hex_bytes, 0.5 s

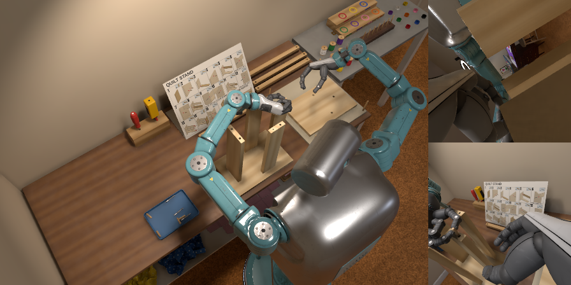R 348 1206 958, -38 58 -72, -74 27 62, 38, tips 15 20 124, 21 74 125, 4 73 125. L 255 1194 898, 68 25 69, -71 2 70, 0, tips 18 -37 106, 21 -53 108, 6 -46 63. Base. Camera 2397, -2 86 51, 100 2 0

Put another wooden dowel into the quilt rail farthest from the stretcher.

8008008008008008009978008008008008008008008008008427FB80F8057EB7E8FFF800800800800800800800800800800800800
